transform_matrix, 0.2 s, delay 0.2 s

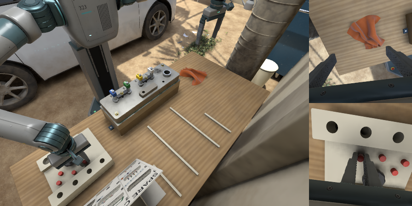R 573 -443 808, 0 0 -100, 0 -100 0, 16. L 545 447 1040, 0 0 -100, -18 -98 0, 128. Base. Camera 918 -356 1482, -43 43 -79, 70 72 1
right matrix: 1.000 -0.001 -0.005 0.573 -0.001 -1.000 0.000 -0.443 -0.005 0.000 -1.000 0.808; gripper: 0.016
left matrix: 0.983 -0.182 0.000 0.545 -0.182 -0.983 0.001 0.447 0.000 -0.001 -1.000 1.040; gripper: 0.128
base: 0.000 0.000 0.000

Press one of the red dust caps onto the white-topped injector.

right matrix: 1.000 -0.001 -0.004 0.571 -0.001 -1.000 0.000 -0.431 -0.004 0.000 -1.000 0.897; gripper: 0.000
left matrix: 0.983 -0.182 0.001 0.544 -0.182 -0.983 0.000 0.447 0.001 0.000 -1.000 1.040
